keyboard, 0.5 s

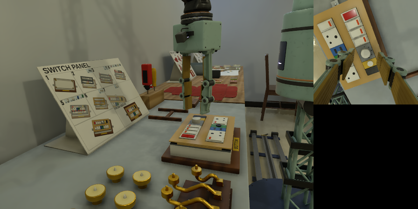R 116 178 634, 0 100 0, -62 0 78, 59. Base. Camera 304, -1 26 96, 100 5 0

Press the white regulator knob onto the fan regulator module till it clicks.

> r76 z12
